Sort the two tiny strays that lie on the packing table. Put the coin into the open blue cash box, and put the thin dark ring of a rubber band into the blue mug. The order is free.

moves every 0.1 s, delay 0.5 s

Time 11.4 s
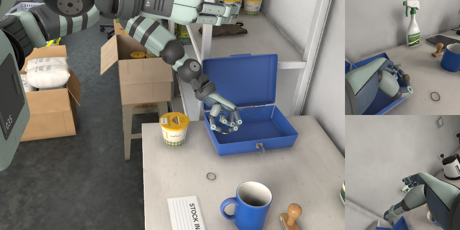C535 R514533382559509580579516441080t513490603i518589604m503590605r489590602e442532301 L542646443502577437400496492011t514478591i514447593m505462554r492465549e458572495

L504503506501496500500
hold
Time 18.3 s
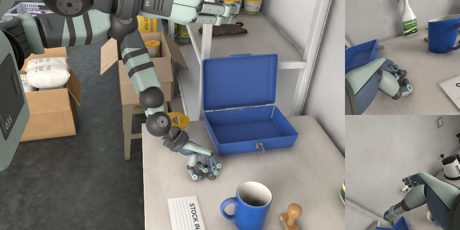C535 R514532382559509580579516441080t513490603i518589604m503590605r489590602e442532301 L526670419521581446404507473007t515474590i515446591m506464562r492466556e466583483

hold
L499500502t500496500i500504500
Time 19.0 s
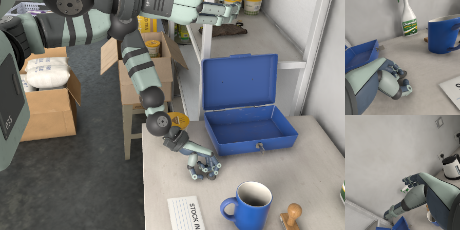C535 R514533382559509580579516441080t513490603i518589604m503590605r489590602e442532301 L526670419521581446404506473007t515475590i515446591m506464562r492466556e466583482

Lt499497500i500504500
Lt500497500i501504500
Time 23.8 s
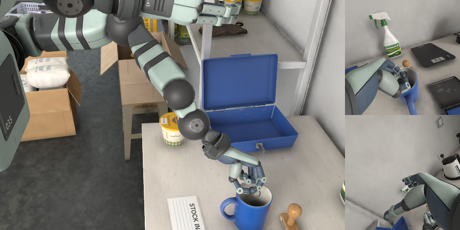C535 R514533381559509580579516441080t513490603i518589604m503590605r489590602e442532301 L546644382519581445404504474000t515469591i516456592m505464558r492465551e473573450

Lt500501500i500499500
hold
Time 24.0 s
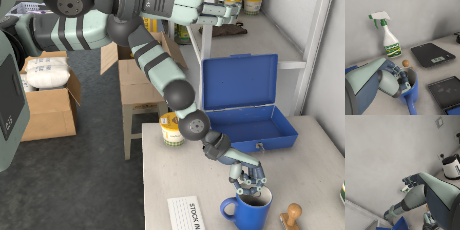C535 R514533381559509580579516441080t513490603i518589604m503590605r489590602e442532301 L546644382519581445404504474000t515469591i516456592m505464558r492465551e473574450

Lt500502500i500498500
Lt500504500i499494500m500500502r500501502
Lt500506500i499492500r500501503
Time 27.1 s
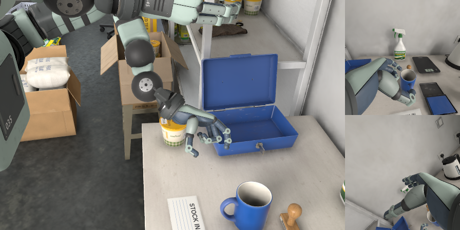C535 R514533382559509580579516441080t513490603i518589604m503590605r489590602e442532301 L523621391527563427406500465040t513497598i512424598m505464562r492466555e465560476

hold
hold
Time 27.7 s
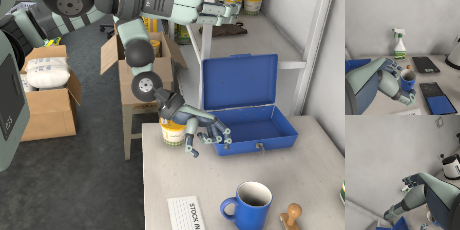C535 R514533382559509580579516441080t513490603i518589604m503590605r489590602e442532301 L523621391527563427406500465040t513497598i512424598m505464562r492466555e465560476

hold
hold
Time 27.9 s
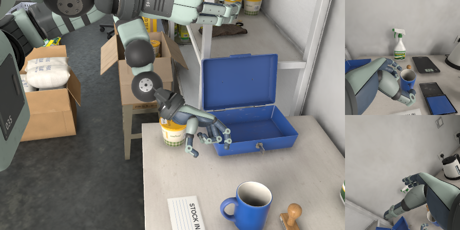C535 R514533382559509580579516441080t513490603i518589604m503590605r489590602e442532301 L523621391527563427406500465040t513497598i512424598m505464562r492466555e465560476

done
